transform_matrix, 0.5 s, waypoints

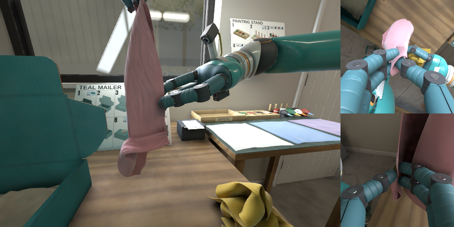R 361 -110 249, -3 94 -34, 100 3 -1, 0, tips 0 -9 145, 12 9 146, -12 8 146. L 419 -88 405, 0 1 -100, 24 -97 -1, 0, tips 0 2 146, 12 -5 147, -12 -5 148. Base. Head -25 15. Camera 190 -39 277, 88 -41 -26, -42 -91 0
right matrix: 0.000 1.000 -0.029 0.361 0.337 0.028 0.941 -0.110 0.941 -0.010 -0.337 0.249; gripper: 0.000; thumb: 0.000 -0.009 0.145; index: 0.012 0.009 0.146; middle: -0.012 0.008 0.146
left matrix: 0.972 0.236 0.002 0.419 0.236 -0.972 0.009 -0.088 0.004 -0.009 -1.000 0.405; gripper: 0.000; thumb: 0.000 0.002 0.146; index: 0.012 -0.005 0.147; middle: -0.012 -0.005 0.148
base: 0.000 0.000 0.000
head: -0.435 0.261

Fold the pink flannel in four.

right matrix: -0.001 1.000 -0.029 0.360 0.339 0.027 0.940 -0.112 0.941 -0.009 -0.339 0.214; middle: -0.012 0.009 0.146
left matrix: 0.972 0.235 0.002 0.419 0.235 -0.972 0.009 -0.087 0.004 -0.009 -1.000 0.406; thumb: 0.000 -0.021 0.131; index: 0.012 0.012 0.138; middle: -0.012 0.014 0.137
head: -0.433 0.263
